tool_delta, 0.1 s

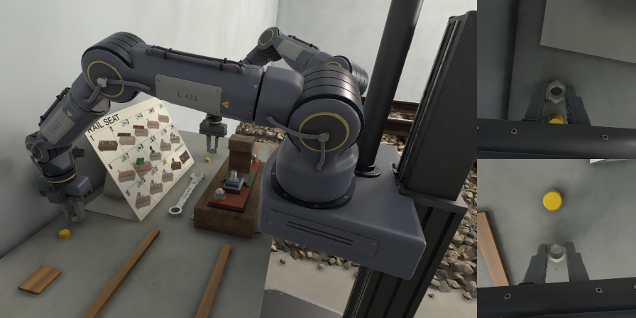R -78 482 1136, 0 100 0, -97 0 24, 23. L -407 483 624, 2 99 15, 99 0 -12, 23. Base. Camera 514, 3 42 91, 100 -8 0

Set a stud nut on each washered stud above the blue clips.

R512491469500500500477 L503513473500500503477 B500500500
